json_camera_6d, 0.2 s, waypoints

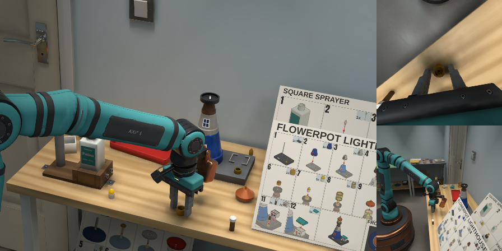R -21 227 1742, -6 87 49, -74 -36 56, 42. Camera 1069, 5 -87 -49
{"arm": {"position": [-0.021, 0.227, 1.742], "rotation": [-0.665, 0.332, -0.669, -0.745, -0.365, 0.559], "gripper": 0.042}}

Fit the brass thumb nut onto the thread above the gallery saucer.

{"arm": {"position": [-0.020, 0.228, 1.742], "rotation": [-0.665, 0.331, -0.669, -0.745, -0.358, 0.563], "gripper": 0.002}}
